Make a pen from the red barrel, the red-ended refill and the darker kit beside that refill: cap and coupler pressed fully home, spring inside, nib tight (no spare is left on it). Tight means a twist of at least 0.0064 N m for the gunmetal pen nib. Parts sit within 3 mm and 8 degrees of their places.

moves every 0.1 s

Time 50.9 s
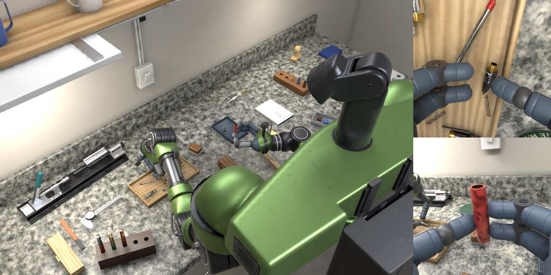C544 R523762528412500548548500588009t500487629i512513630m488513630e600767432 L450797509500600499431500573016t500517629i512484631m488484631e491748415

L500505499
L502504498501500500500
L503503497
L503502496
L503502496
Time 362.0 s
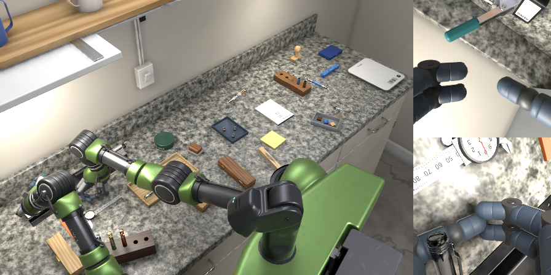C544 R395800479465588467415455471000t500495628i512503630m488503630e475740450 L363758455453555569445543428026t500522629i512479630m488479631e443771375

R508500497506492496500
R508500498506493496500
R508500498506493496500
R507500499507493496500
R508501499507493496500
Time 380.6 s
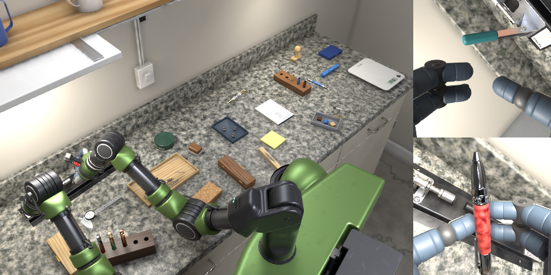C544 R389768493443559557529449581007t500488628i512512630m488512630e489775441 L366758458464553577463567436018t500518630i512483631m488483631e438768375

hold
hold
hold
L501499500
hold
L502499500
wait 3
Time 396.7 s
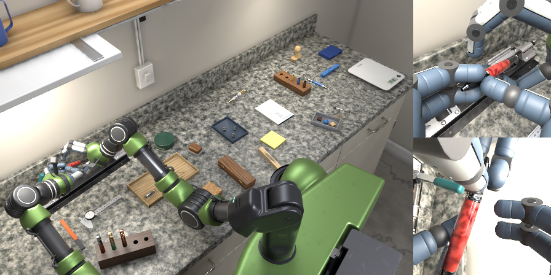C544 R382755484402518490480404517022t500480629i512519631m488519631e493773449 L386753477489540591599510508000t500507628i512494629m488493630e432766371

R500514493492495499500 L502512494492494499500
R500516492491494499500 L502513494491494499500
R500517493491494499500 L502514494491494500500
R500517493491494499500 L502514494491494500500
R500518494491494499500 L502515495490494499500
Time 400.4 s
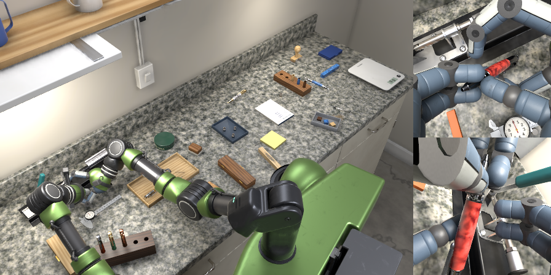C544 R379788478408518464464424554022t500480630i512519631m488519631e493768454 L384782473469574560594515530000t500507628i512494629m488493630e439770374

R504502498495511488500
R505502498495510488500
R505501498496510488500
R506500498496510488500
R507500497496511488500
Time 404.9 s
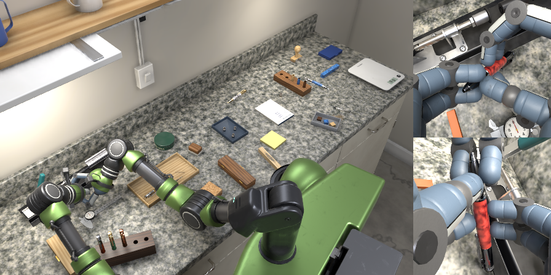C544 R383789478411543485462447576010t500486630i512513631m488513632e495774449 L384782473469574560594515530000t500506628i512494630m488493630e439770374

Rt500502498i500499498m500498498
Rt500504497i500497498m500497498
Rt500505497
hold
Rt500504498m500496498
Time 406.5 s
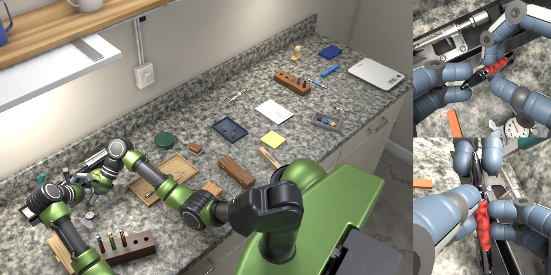C544 R383789478411543485462447576009t500487628i512513631m488513630e495774449 L384782473469574560594515530015t500515629i512483631m488484631e439770374

hold
hold
hold
L500497498500502495500
L499495496500503491500
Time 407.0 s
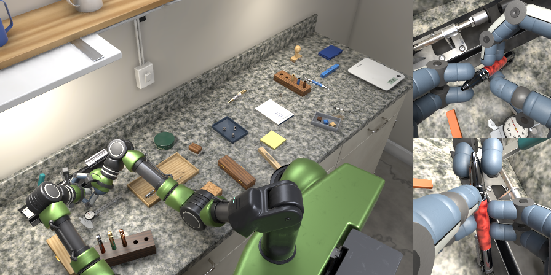C544 R383789478411543485462447576009t500487628i512513631m488513630e495774449 L384782473471574560595513529013t500516629i512485631m488485630e438769374

L497493495500505485500
L497493494501505481500
L496492494501505478500
L496492494501504476500
L497492494501502476500
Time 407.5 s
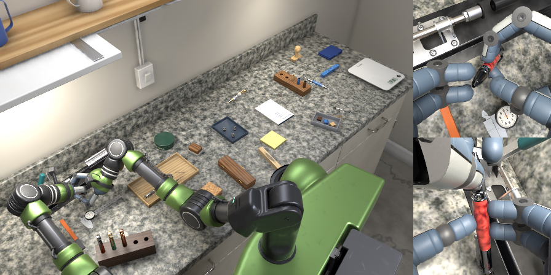C544 R383789478411543485462447576009t500487628i512513631m488513630e495774449 L383780471495579561596488523013t500516629i512485631m488485630e431759374

L498493495501500476500
L498494495501496477500
Ri500496498m500497499 L498495496500492478500
L499496497499489478500
L500497497499488479500
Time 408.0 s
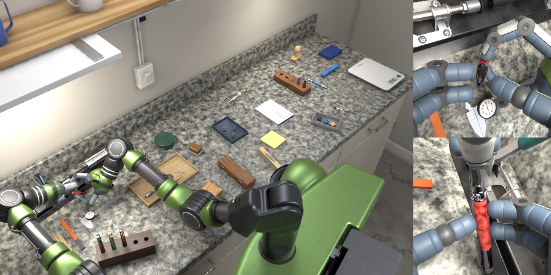C544 R383789478411543485462447576009t500487628i512512630m488513630e495774449 L382778470515577562586459530013t500516629i512485631m488485630e424750374

L500497497498486480500
L501498498498485481500
L501498498497484481500
L501499499497483482500
L501498499497483482500
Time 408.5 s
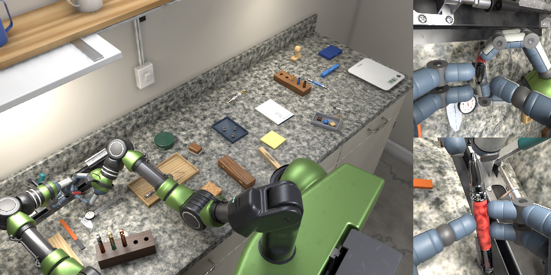C544 R383789478411543485462447576009t500487628i512512630m488513630e495774449 L382778470521575562565441548013t500516629i512485631m488485630e424754371

L501499499497483483500
L501498499496482483500
L501499499496482484500
L501499499495481484500
L501499499495482484500
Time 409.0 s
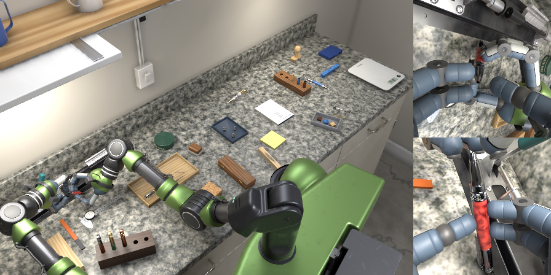C544 R383789478411543485462447576009t500487628i512512630m488513630e495774449 L382778470523574563537433565013t500516629i512485631m488485630e428762368

L501499499495481484500
L501499499495482485500
L501499499495481485500
L501499500495482485500
L501499500495481484500
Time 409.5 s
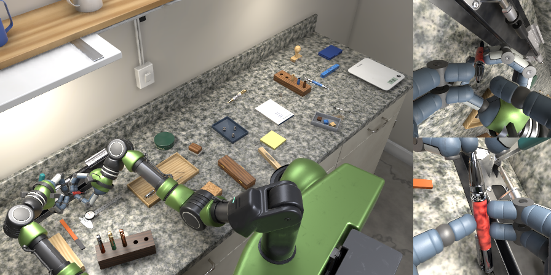C544 R383789478411543485462447576009t500487628i512512630m488513630e495774449 L382778470523574563506434575013t500516629i512485631m488485630e431769367

L501499500495482485500
L501499499495483486500
L501499499496486489500
L501499499498491492500
L501499499499495496500
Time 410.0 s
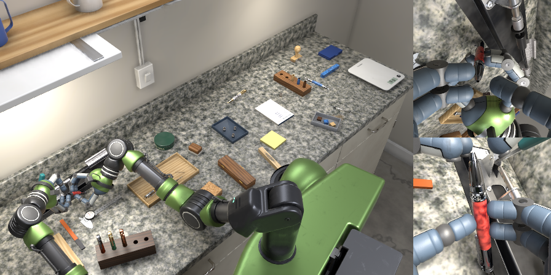C544 R383789478411543485462447576009t500487628i512512630m488513630e495774449 L382778470523574563481440577013t500516629i512485631m488485630e434773366

hold
hold
hold
hold
Rt500503499i500496497 L501501501500498498500
L502504503499495495500
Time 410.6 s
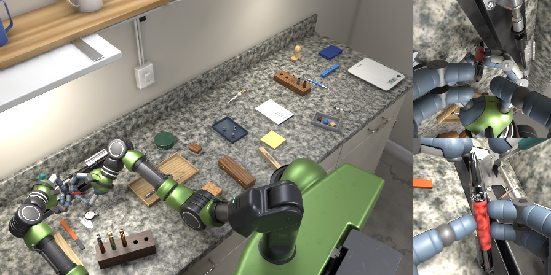C544 R383789478411543485462447576009t500487629i512512630m488513630e495774449 L382778470523574563479440577013t500516629i512485631m488485630e434773366

L502507505499493493500
L503509507499491491500
L503509507499492492500
L503508506499493494500
Ri500498499 L503506504499495496500
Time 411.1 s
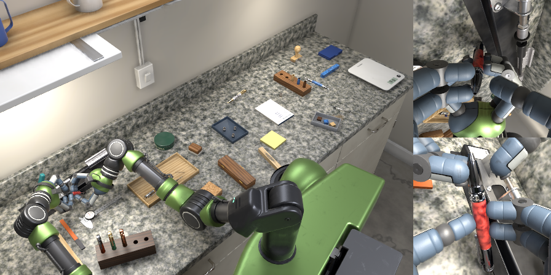C544 R383789478411543485462447576009t500486629i512512629m488513630e495774449 L382781473524573564466444576013t500516629i512485631m488485630e436774367

L502504503
hold
hold
hold
hold
Lt500495500i500505500m500505500
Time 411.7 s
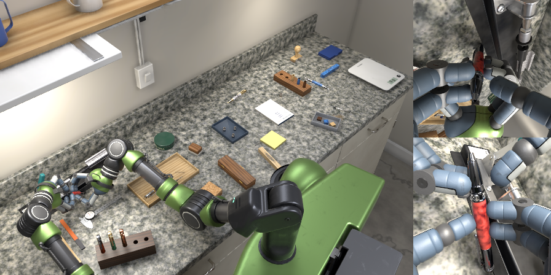C544 R383789478411543485462447576009t500486629i512512629m488513630e495774449 L383782474524573565463445575013t500516629i512485631m488485630e437775367

hold
Lt500495500i500505500m500505500
Lt500495500i500505500m500499500
Lt500495500i500505500m500498500
Lt500495500i500505500
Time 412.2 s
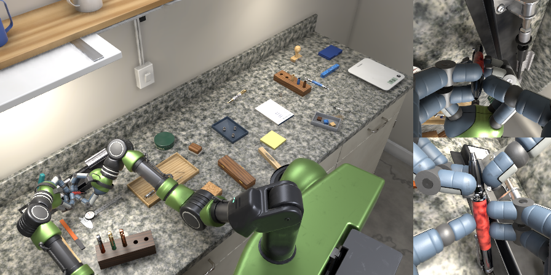C544 R383789478411543485462447576009t500486629i512512630m488513630e495774449 L383782474524573565463445575002t500508630i512492631m488488631e437775367

Lt500499499i500500499m500502499
Lt500498497i500500498m500505498
hold
Lt500498499i500501500m500504499
hold
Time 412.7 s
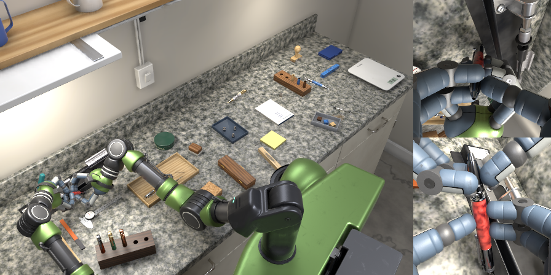C544 R383789478411543485462447576009t500486629i512512630m488513630e495774449 L383782474524573565463445575000t500507628i512493629m488490630e437775367

hold
L501499499502505504500
L501499499503510509500
L502499499505515513500
L502499499506517515500
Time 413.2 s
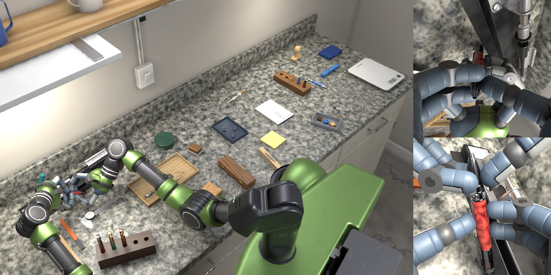C544 R383789478411543485462447576009t500486629i512512630m488513630e495774449 L383782474524573564473441576000t500507629i512494630m488491630e436774367

L502499499506518516500
L502498499506518516500
L502498499506518516500
Rt500505498i500498500 L502499499506518516500
L502498499506518516500
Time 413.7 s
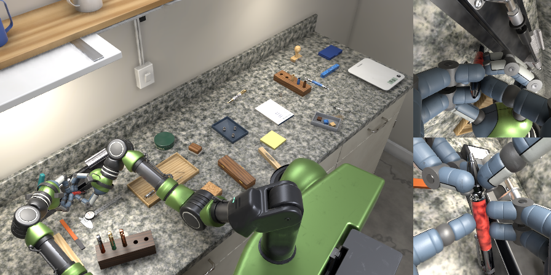C544 R383789478411543485462447576009t500486629i512512630m488513630e495774449 L383782474524573565504433574000t500507629i512494630m488492630e433770368

L502498499506518516500
L503499499506518516500
L503499499506518516500
L503499498506518516500
L502499498506518516500
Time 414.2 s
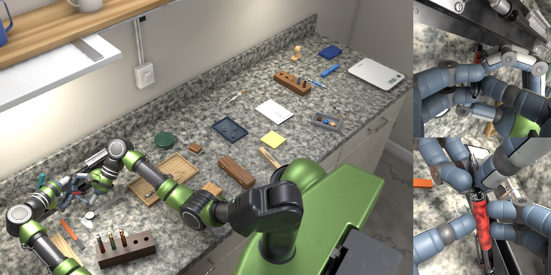C544 R383789478411543485462447576009t500487630i512512630m488513630e495774449 L383782474523572565536432564000t500507629i512493630m488492630e429763369

L502499498506518515500
L502499499505517515500
L502499499505517516500
L503499498505517515500
L503499498504513511500
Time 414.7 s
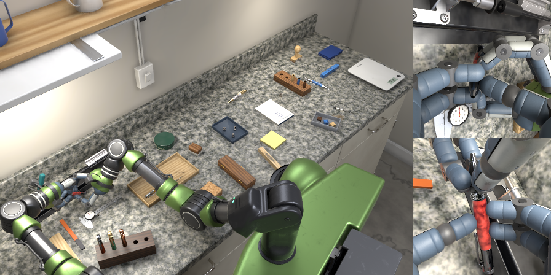C544 R383789478411543485462447576009t500487629i512512630m488513630e495774449 L383782474523572565560437549000t500507629i512493630m488492629e425754372

hold
hold
L503499498500501501500
hold
hold
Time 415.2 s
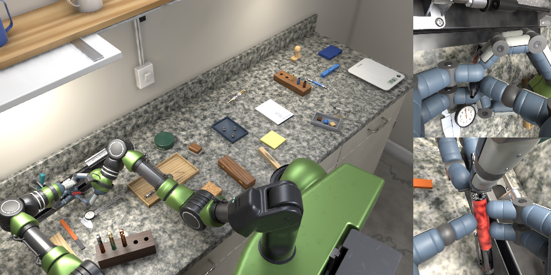C544 R383789478411543485462447576009t500487629i512512631m488513630e495774449 L384782474524572565569440541000t500506629i512493630m488492629e424750373

hold
hold
hold
L503499498
Rt500505497i500497499m500496499 L503499497
hold
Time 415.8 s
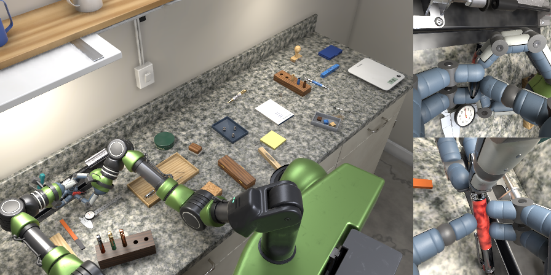C544 R383789478411543485462447576008t500487629i512512630m488513631e495774449 L384782474524572565569440541000t500506629i512493630m488492629e424751373

hold
hold
hold
Rt500503498i500499499m500498499 Lt500499499
Rt500500501i500499500m500499500 Li500502499
Rt500498500i500502500m500502500 Lm500501500
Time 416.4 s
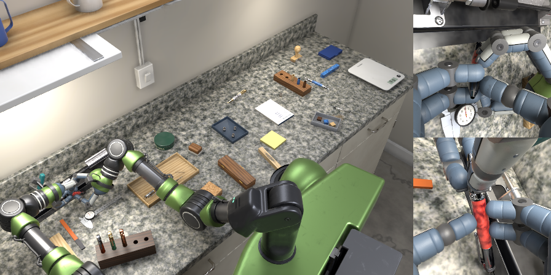C544 R383789478411543485462447576009t500486630i512512631m488513631e495774449 L384782473524572565569440542000t500506628i512494630m488492629e424751373

Rt500497500i500503500m500503500
Rt500497499i500504500m500504500 Li500501500
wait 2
Ri500501500
R500499499i500501500m500500499
R498500498
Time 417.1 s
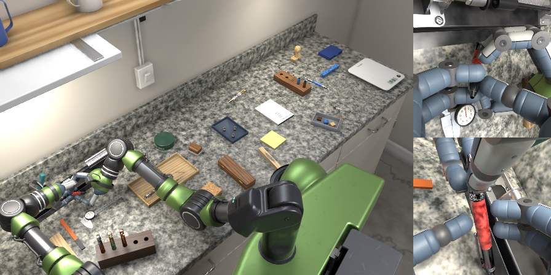C544 R383789478411543485462447576017t500483629i512516631m488517631e495774449 L384782473524572565569440541000t500506628i512494630m488493630e424751373

hold
hold
R500500499
hold
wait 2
R501498499502499501500
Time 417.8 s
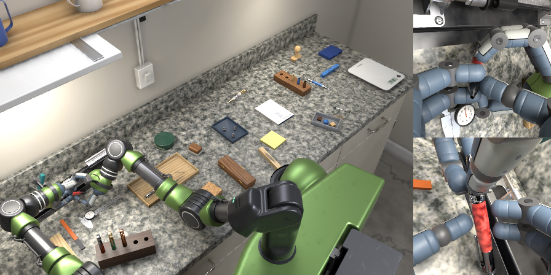C544 R382790478411543485462447576017t500483629i512516631m488517630e494774449 L384782473524572565569440541000t500506628i512494630m488493630e424751373

R501498500503498501500
R501498500503498501500
hold
hold
hold
